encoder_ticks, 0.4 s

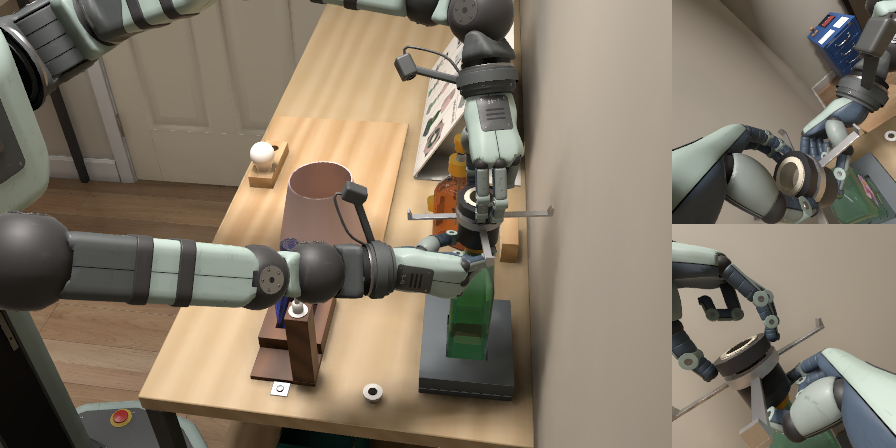R joints 90 -17 47 45 -8 24 30, 662 244 987, 25 95 -20, 97 -26 -1, 14, tips 13 21 104, 13 58 105, 5 38 53, -8 36 47. L joints 118 21 12 43 -29 -59 -45, 662 247 1053, 0 0 -100, -55 84 0, 51, tips 12 -7 105, 19 -70 106, 5 -71 106, -9 -36 47. Torso joints 726. Base. Camera 829 -372 1545, -38 67 -64, 89 46 -5
3067,1855,2583,2562,1960,2318,2385,14,13,21,104,13,58,105,5,38,53,-8,36,47,3387,2292,2188,2532,1715,1372,1530,51,12,-7,105,19,-70,106,5,-71,106,-9,-36,47,726,0,0,2048

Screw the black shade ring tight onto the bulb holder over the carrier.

3064,1854,2583,2557,1961,2312,2386,0,17,60,84,21,19,83,6,38,53,-8,35,48,3591,2168,2051,2892,1980,1754,1850,66,12,1,105,20,-79,106,5,-80,106,-9,-35,51,726,0,0,2048
